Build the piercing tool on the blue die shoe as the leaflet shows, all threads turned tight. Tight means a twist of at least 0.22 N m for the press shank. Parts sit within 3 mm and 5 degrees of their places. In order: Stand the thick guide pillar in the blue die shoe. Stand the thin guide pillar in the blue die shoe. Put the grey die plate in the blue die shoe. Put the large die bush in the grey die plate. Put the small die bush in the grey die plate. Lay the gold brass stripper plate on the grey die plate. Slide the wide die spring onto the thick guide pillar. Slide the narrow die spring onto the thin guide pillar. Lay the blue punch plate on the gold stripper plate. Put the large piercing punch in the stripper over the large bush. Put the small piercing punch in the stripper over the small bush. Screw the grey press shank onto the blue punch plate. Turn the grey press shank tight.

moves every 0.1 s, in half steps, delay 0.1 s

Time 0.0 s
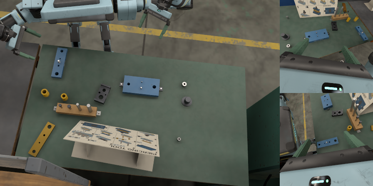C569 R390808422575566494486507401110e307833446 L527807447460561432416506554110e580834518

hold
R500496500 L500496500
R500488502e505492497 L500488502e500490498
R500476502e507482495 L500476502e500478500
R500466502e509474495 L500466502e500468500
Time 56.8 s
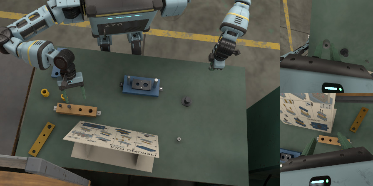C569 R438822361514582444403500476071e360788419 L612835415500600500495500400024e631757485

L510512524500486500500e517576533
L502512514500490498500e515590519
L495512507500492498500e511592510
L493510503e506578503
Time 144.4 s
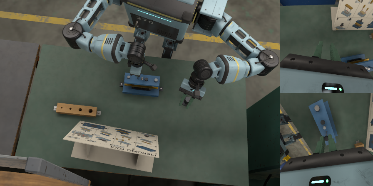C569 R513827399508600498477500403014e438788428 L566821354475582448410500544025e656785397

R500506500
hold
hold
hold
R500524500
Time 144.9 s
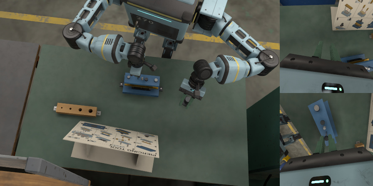C569 R513828399508600498477500403014e438788428 L566821354475582448410500544025e656785397

R502546499
R500554500
R500548500
R500530500497500499500
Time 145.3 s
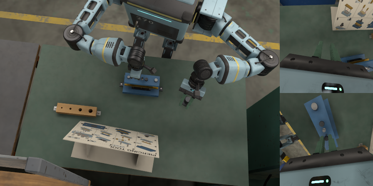C569 R513839399509600498477500403014e438794428 L566821354475582448410500544025e656785397

hold
hold
hold
R499504498
R499508498
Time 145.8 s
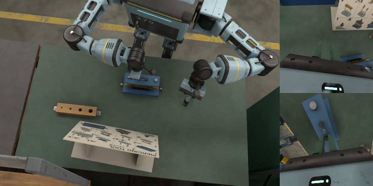C569 R513840399509600497477499403014e437795429 L567821354475582448410500544025e656785397

R499512498
R499514498
hold
hold
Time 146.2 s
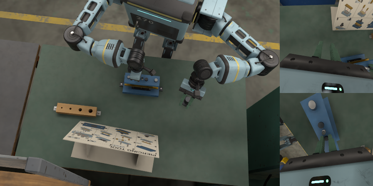C569 R513842399509600497477500403014e437796429 L567821354475582448410500544025e656785397

R497502499501500502516
hold
hold
hold
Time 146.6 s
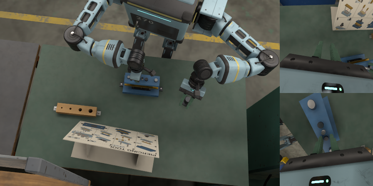C569 R513842398508600498477500403030e438796429 L567821354475582448410500544025e656786397

hold
hold
R500474500499504498500 L511502513506488498529
R494448500499512496500 L522504526511474496500
R467430502496532489500 L534510539517462494500
